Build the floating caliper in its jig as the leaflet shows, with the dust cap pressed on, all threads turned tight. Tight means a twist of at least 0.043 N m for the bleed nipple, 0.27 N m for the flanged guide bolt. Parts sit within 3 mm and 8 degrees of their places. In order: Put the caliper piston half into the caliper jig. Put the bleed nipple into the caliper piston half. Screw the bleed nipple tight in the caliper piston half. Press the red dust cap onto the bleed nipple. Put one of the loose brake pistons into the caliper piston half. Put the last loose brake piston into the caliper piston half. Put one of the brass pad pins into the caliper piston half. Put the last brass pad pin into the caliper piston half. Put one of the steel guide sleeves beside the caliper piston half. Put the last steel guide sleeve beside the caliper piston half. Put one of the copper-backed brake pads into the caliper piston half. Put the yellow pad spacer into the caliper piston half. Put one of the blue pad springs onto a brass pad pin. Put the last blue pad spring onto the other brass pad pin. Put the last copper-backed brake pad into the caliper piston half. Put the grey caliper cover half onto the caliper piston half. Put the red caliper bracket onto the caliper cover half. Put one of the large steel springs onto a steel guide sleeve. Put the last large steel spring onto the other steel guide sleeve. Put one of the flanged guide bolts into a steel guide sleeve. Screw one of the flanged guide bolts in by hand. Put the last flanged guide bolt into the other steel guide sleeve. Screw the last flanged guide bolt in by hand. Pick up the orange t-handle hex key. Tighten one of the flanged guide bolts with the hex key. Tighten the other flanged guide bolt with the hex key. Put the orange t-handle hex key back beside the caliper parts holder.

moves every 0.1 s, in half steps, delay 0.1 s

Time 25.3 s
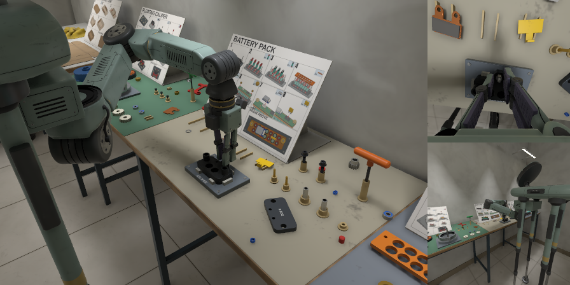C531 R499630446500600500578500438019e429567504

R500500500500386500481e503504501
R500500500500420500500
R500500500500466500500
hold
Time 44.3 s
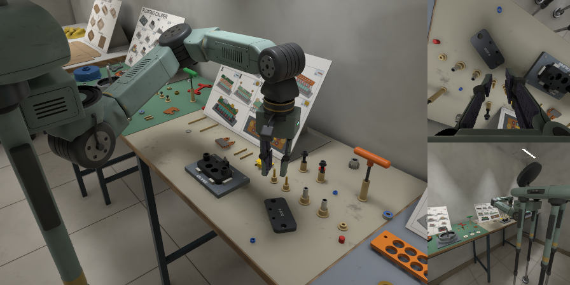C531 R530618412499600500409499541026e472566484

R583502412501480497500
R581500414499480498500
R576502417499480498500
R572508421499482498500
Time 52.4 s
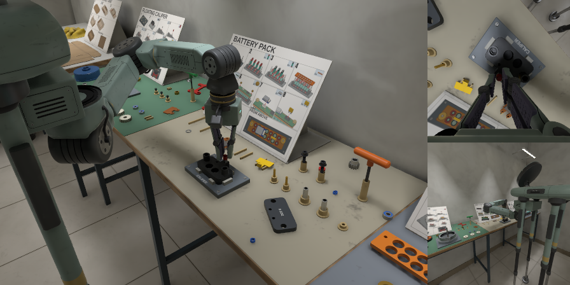C531 R499627446500600500403500524017e433578506

hold
hold
R500488500
R500474500
R500464500
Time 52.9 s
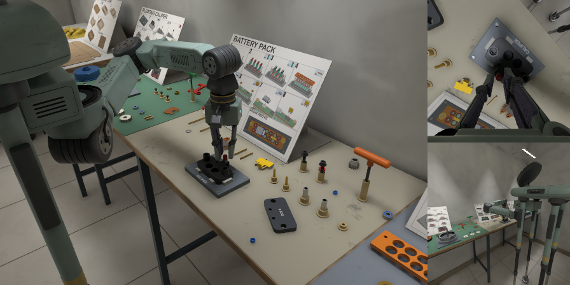C531 R499626446500600500403500524020e433578506

R500460500
R500466500
R500478500
hold
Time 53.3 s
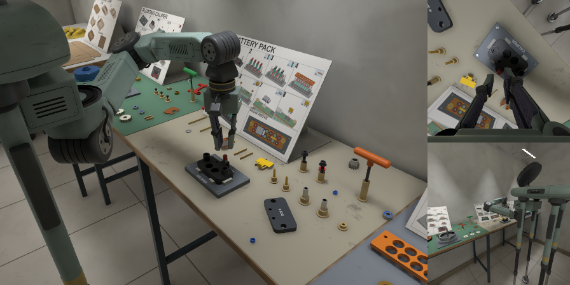C531 R499618446500600500403500524020e433574505

R500498500
hold
hold
B500501500
B500505500
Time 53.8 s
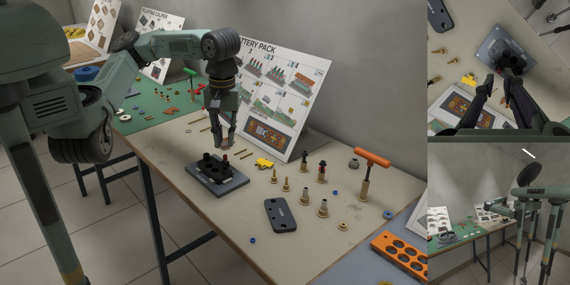C531 R499617446500600500403500524020e433573505

B500510500
B500516500
B500521500
B500525500
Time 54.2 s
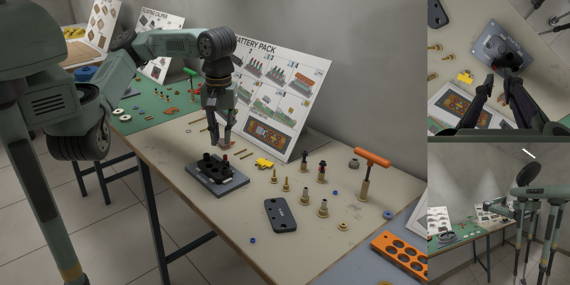C531 R497617450500600500403500524020e431573508

B500529500
B500533500
B500537500
B500539499
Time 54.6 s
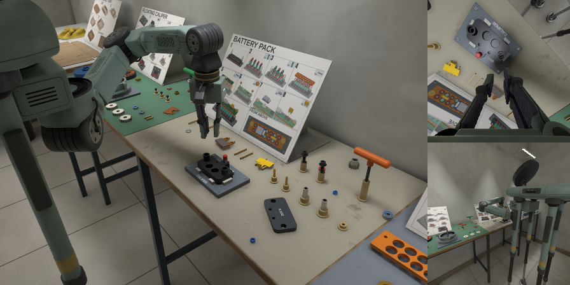C531 R489617460500600500403500524020e424573518

B500542499
B500543500
B500542500
B500543500
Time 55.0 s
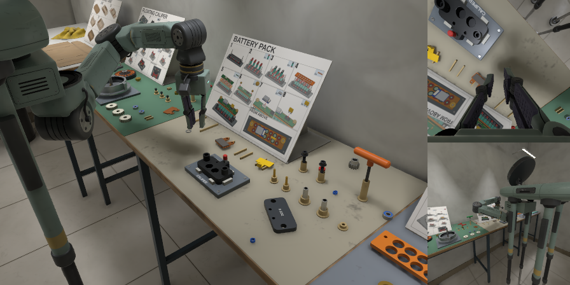C531 R478617475500600500403500524020e414573532

B500542500
B500541500
B500539499
B500536500
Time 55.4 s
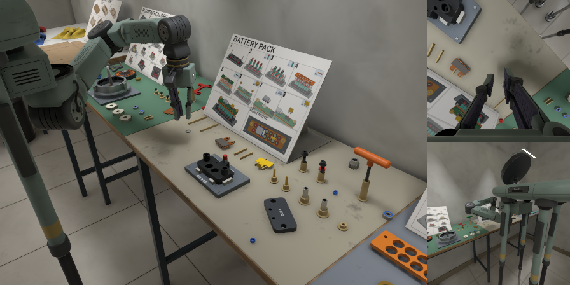C531 R468617489500600499403500524020e403573547

B500532500
B500529500
B500524500
B500520500
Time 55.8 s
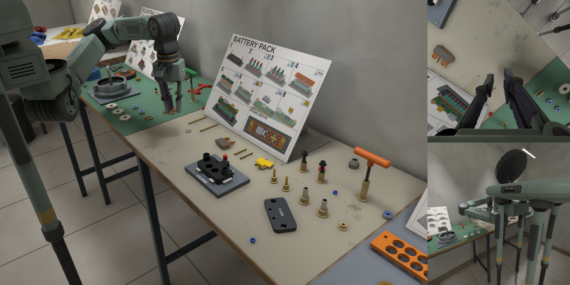C531 R460617500500600499403500524020e394573558

B500515500
B500510500
hold
hold
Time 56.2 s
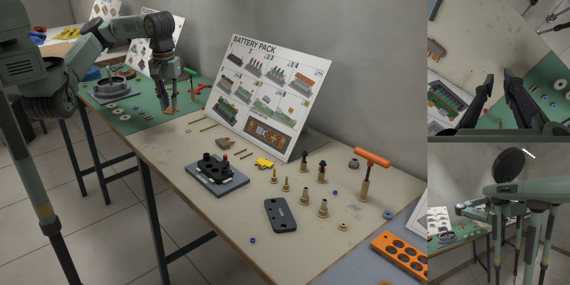C531 R456617505500600499403500524020e390573564

hold
hold
hold
R498482501
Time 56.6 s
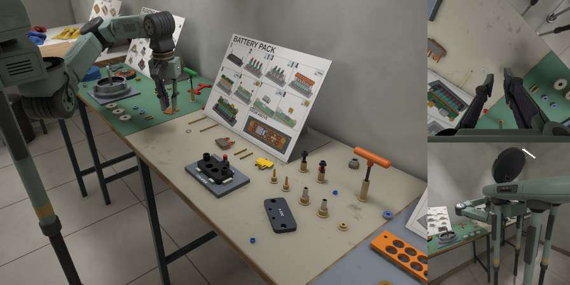C531 R456617505500600500403500524020e390573564

R496458505500500500514
R486434515500498500500
R473420533e457468495
R451432558500496500500e414462494
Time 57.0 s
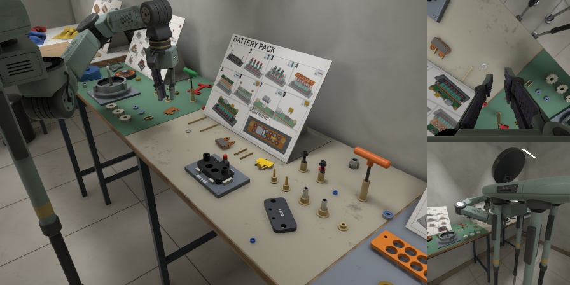C531 R454606507500600500403500524026e388570563

R433456575500494500500e389482497
R425480588500492500500e375494491
R424496591501492502500e373498483
R421500593501492502500e370494471
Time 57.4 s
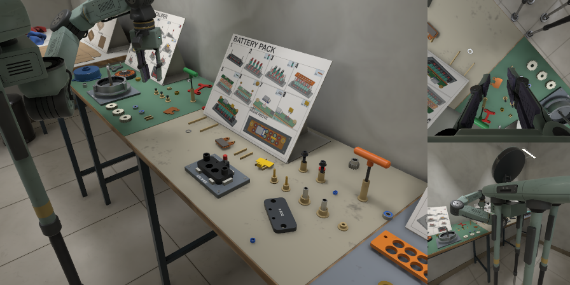C531 R440598524501600499402501519034e367566562

R419500591501492502500e376492461
R419500594501492502500e390498457
R421502593501492502500e402500454
R422502592500492500500e415500453
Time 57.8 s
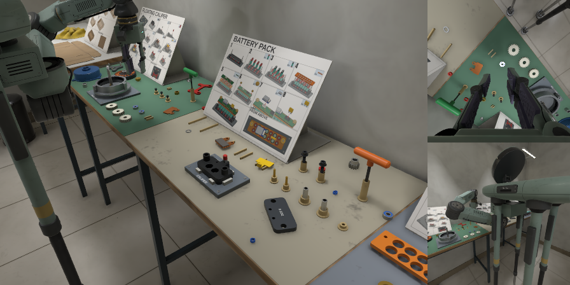C531 R423598543500600500401500513034e340565555

R423500589501492502500e426494451
R422500592501492502500e439492453
R422500592501492502500e450506465
R422502594501492502500e458494462
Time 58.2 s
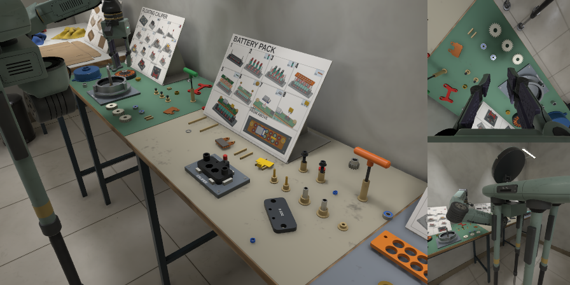C531 R406598563500600499400500508034e324565545

R422502592503492501500e467488464
R422500592503492501500e477500477
R420500595501492502500e485512490
R422500594501492502500e493514500
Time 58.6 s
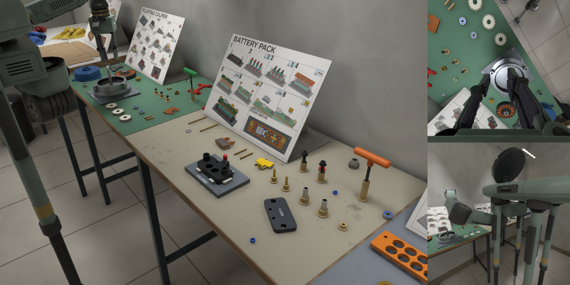C531 R389598583501600499400501502034e316565538

R422500592503492501500e495506499
R422504592503492501500e501486495
R424508591501492502500e510484501
R427518588501492502500e512500512
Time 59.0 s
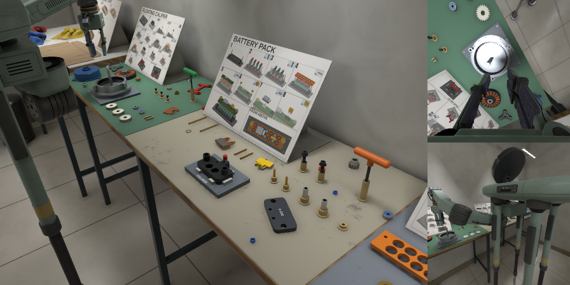C531 R372599602501600499400501496034e315566538

R436532579503494501500
R444548569503494501500
R456562555501496502500
R469574542501496502500
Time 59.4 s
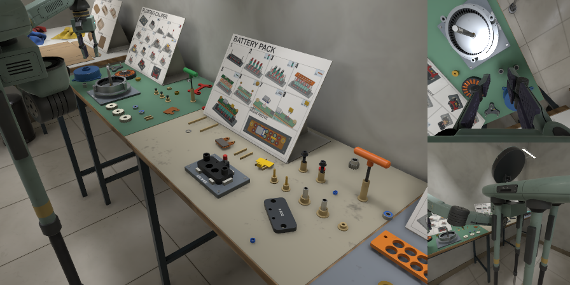C531 R359606618501600499400501491034e317568541

R481578530
R490578518
R496570509
R499554503
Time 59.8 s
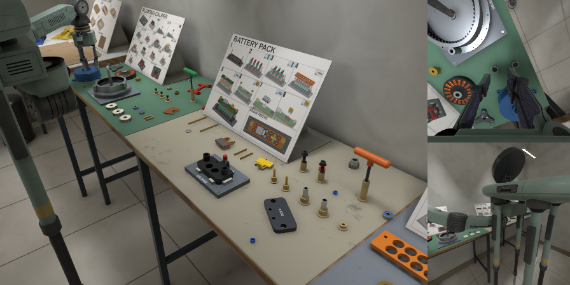C531 R354622623500600499401500490034e317576543

R501534502
R500518500
R500506500
hold
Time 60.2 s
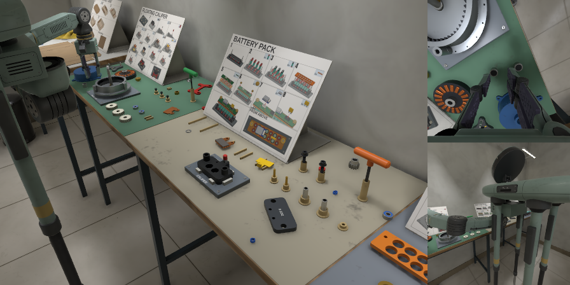C531 R354629624500600499401500490034e315581544

hold
R508508502
R515516502
R516524500501500502500
R512526500
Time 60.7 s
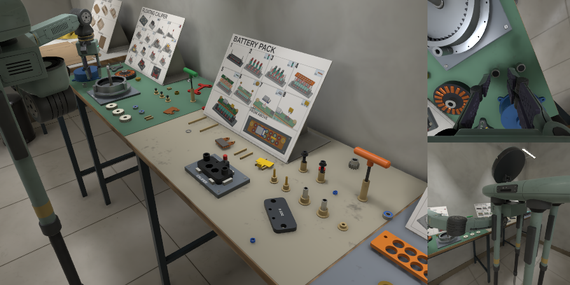C531 R356631624500600500401500490034e316582544

R507524500
R503520501
R500512500
hold
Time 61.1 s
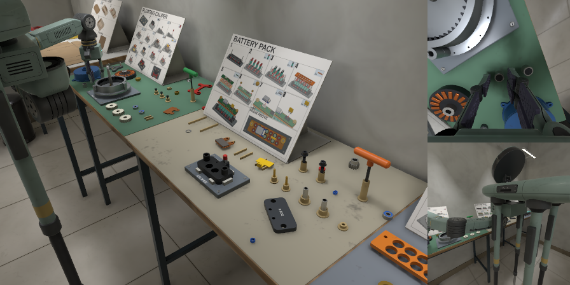C531 R358636624499600500401499490034e316584545

hold
R500498500500500500479
hold
R500500500
hold
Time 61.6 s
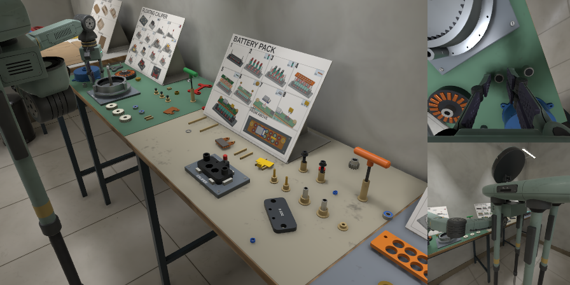C531 R358636624500600500401500490029e315584545

hold
hold
hold
R500500500500500500492
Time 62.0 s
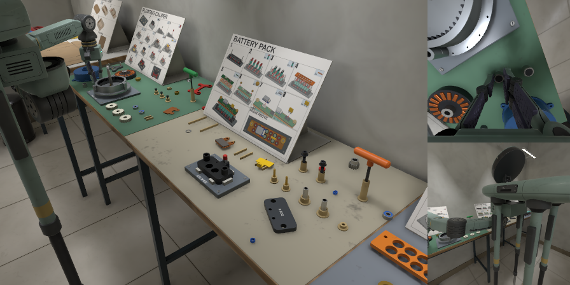C531 R358636624499600500401499490018e315584545

hold
hold
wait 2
R500480500
R501456497
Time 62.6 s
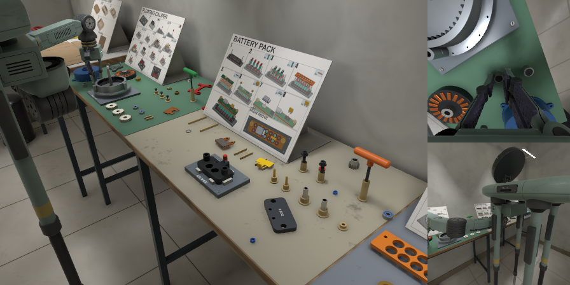C531 R358636624499600500401499490018e315584545

R505424492
R511402487
R521388473500498500500
R531390458
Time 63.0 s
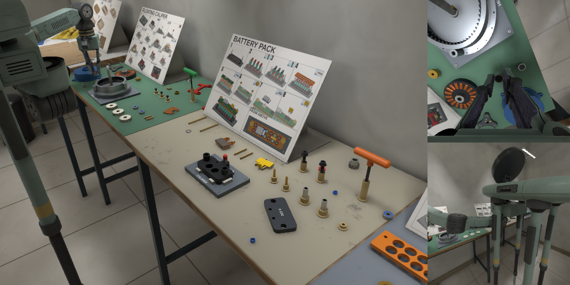C531 R358621622500600500401500490018e317577544

R543404439500498500500
R555422425
R562444413497498499500
R570462406497498499500
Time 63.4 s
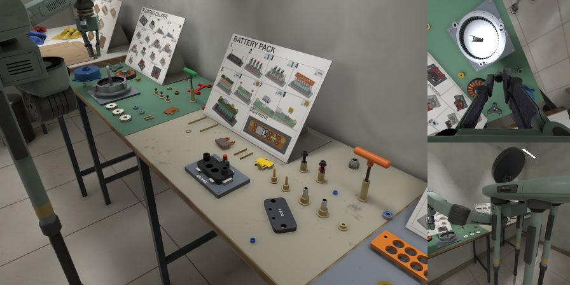C531 R367600610499600501401499488018e317566539

R571480401499496498500e491490485
R575492396
R575500396497498499500e499502498
R574502399497498499500e505498504
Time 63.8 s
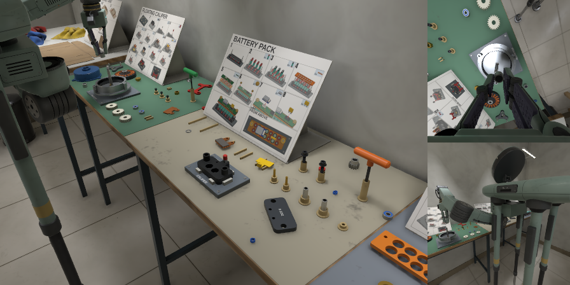C531 R383595589499600502401500486018e315562535

R574502399496496498500e512500512
R577502395e518498517
R577502395497498499500e527498526
R574502399497498499500e536496532
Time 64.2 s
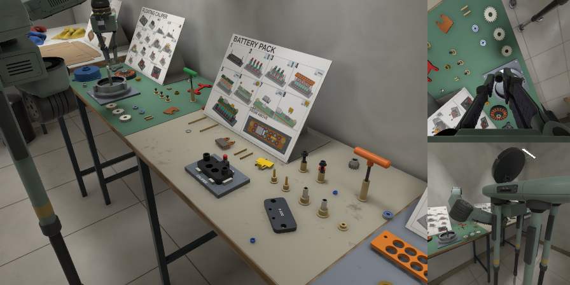C531 R398595567500600501401500484018e318561537

R575502396499496498500e548500541
R575502396e560502548
R576502398497498499500e573500551
R578502397497498499500e590496553
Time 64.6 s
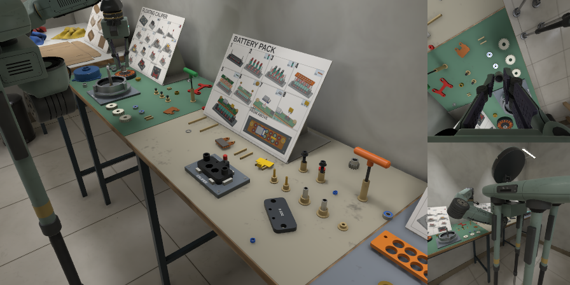C531 R414595545499600502402500482018e328560545

R576502398497496499500e597488544
R576502398e606482536
R575502396498498497500e612478526
R577502395498496497500e628484523
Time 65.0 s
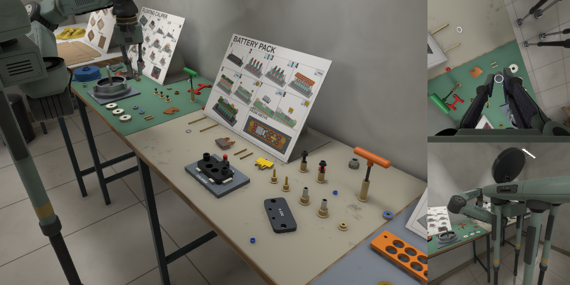C531 R430595524499600501402499480018e348556554

R574500399e640496518
R578500397497498499500e656504511
R578502397499498498500e661512499
R577502395499496498500e661516484
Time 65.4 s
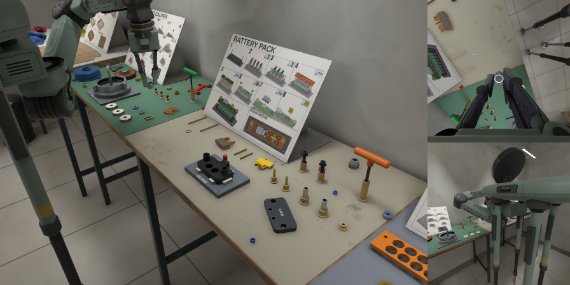C531 R445595502499600501402499478018e378554557

R575502396e644506464
R577500395499498498500e638502449
R576500398499498498500e625504440
R574500399499496498500e621512434
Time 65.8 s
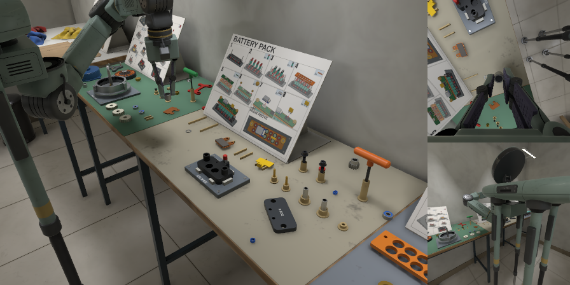C531 R462595479499600501403499476018e410555550

R578502397e615516423
R578506397499498498500e598506415
R572516403499498498500
R565528411498498497500
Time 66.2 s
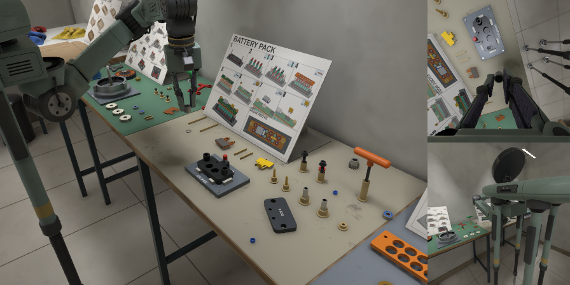C531 R477596457499600501403499474018e434556533

R558548423498496497500
R547566439
R533578459
R522582475
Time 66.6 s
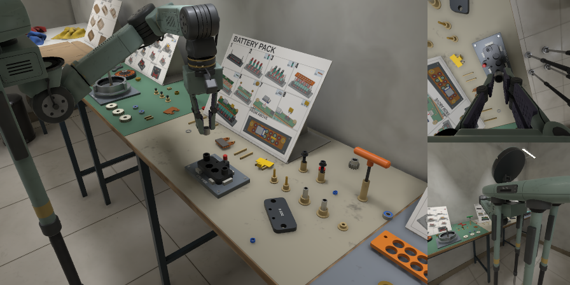C531 R489605441499600501404499472018e447559518

R513582487
R506574494
R502556499
R500538500
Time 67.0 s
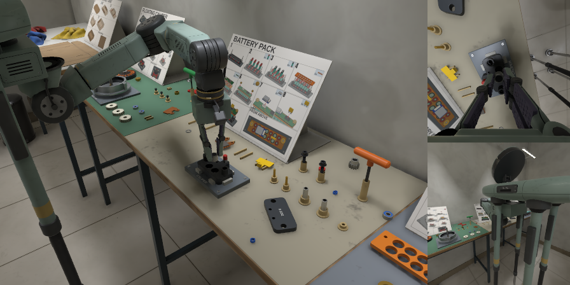C531 R492622437500600501404500472018e451566517

R501518502
R500506500
hold
hold
hold
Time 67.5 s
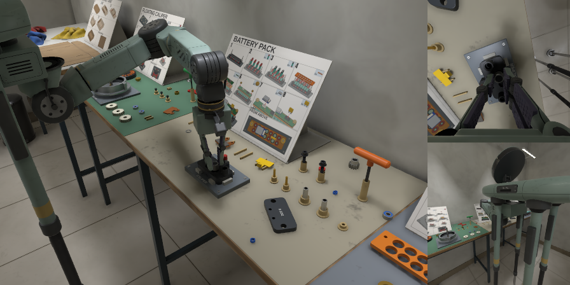C531 R492627437500600500404500472018e451568517

R499502498
R497504499
R497508499
R500508500
R500510500
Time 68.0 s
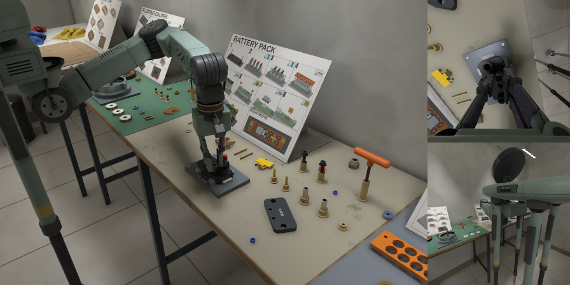C531 R492628437500600500404500472018e452569517

R500510500
R500510500
R500510500
hold
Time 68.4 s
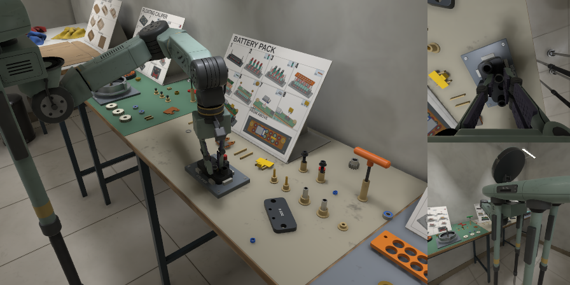C531 R492630437500600500404500472018e452569517

hold
hold
R500500500500500500510
R500500500500500500508
hold
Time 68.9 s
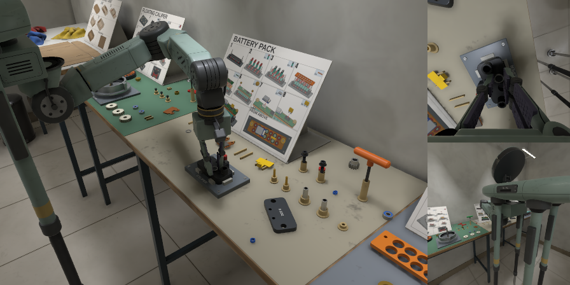C531 R492630437500600500404500472018e452570518

hold
hold
hold
R500480500
R499458503500500500508
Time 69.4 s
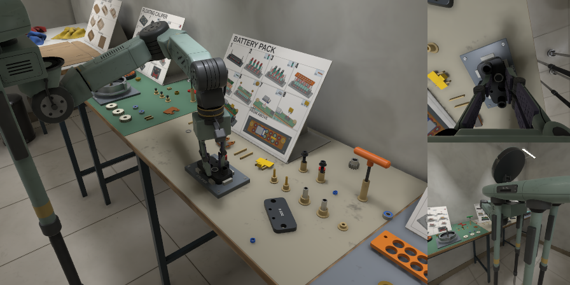C531 R492630437500600500404500472026e452570518

R494440509
R484436517
R469452538500498500500
R453474557
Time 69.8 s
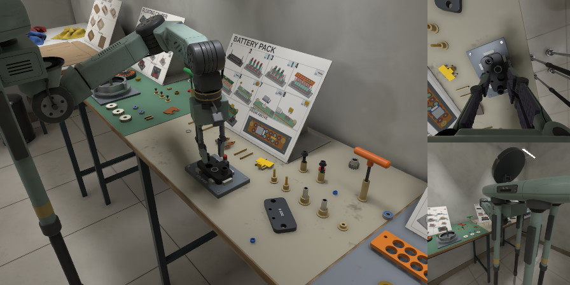C531 R490619438500600500404500472034e449565519

R437492578
R427498588501498502500
R420500595501496502500
R419502594
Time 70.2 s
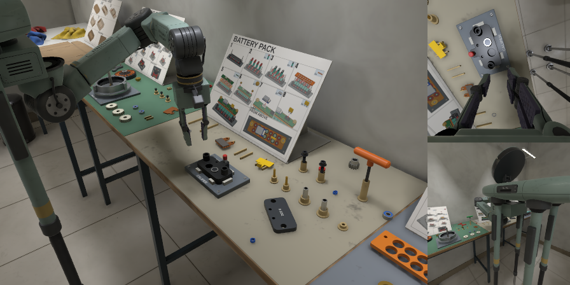C531 R478616454501600500404501471034e437563534

R420502595499498503500
R420500595499498503500e398526578
R419500598501496502500e390534574
R420502595
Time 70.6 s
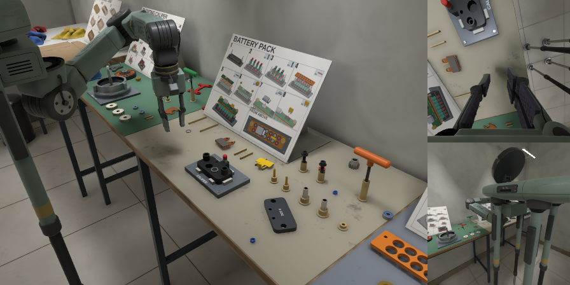C531 R461616474501600500405500469034e417566552

R418502596501498502500
R418500596501498502500e356522540
R420500595501496502500e342510525
R420500595e332498504
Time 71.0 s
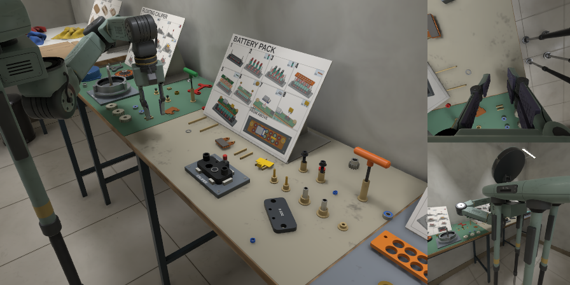C531 R444616494501600500406501467034e389573564

R422500594e326490484
R419500598501498502500e329500468
R422500594501496502500e344504454
R420500595e348496435
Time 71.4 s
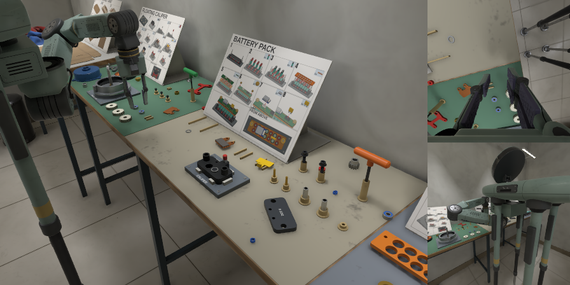C531 R427616514501600500406501465034e352574562

R422498594501498502500e363484421
R420500595501496502500e381494420
R422500594e404496423
R422500594501498502500e421490424
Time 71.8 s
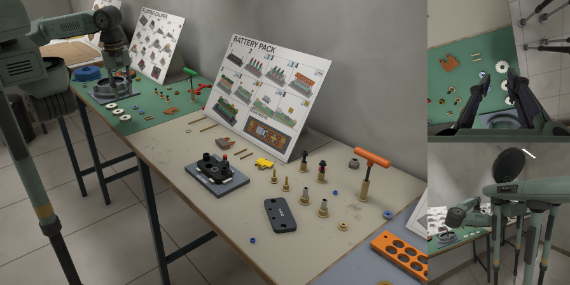C531 R410616535501600500407500463034e322573547

R420500595501498502500e437492431
R423500596e451502446
R421500597501496502500e464488449
R421500597e470492458
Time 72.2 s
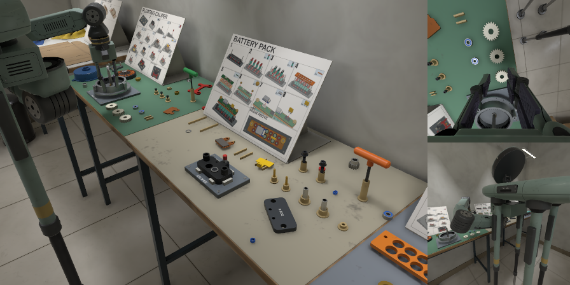C531 R393616555500600499408500462034e308573533

R421498597503496501500e481508476
R423500596e489498481
R423502596e495484484
R423500596503498501500e500492496
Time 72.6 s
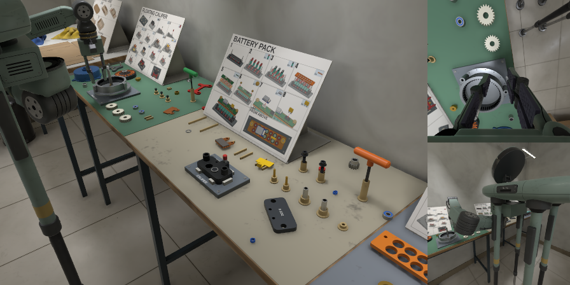C531 R376616575501600499409500460034e303573526

R423500596503496501500e506502510
R423500596
R421500597501498502500
R426502594501498502500
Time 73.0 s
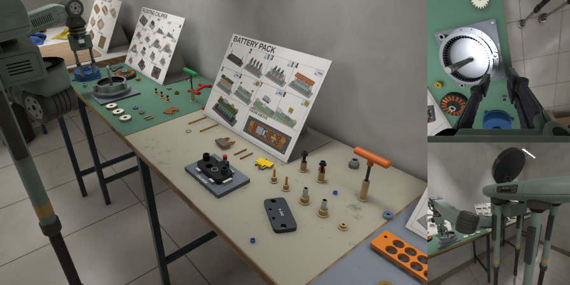C531 R359615596501600499409501458034e303572527

R430510589502496503500
R439522577
R455542557503498501500
R473558537
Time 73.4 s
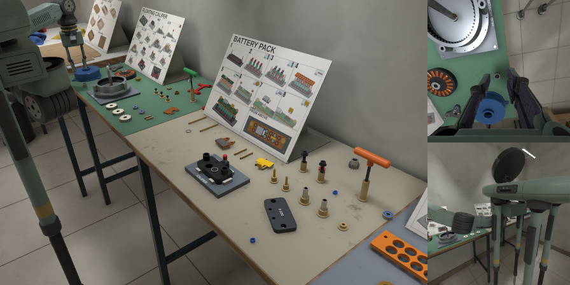C531 R344617614500600499410500456034e308575533

R489552521
R498538508
R501520502
hold
